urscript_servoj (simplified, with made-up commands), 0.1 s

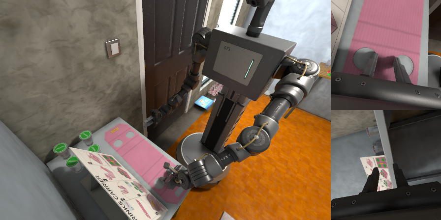R joints -15 9 -2 84 1 22 99, 484 -308 759, 100 6 -1, -1 0 -100, 34. L joints 64 7 -87 32 -51 19 27, 638 57 776, 5 -59 -81, -100 -8 0, 38. Torso joints 789. Base. Camera 911 279 1581, -53 -50 -69, -73 68 6
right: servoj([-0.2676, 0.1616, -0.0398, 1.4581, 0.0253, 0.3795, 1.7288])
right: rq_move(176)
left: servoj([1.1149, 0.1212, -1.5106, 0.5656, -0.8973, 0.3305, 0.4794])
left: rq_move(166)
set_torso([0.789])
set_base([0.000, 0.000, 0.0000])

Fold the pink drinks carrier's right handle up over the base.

right: servoj([-0.2666, 0.1617, -0.0398, 1.4576, 0.0250, 0.3783, 1.7290])
left: servoj([1.1140, 0.1151, -1.5165, 0.5544, -0.8953, 0.3348, 0.4778])
left: rq_move(176)
set_base([0.000, 0.000, -0.0003])
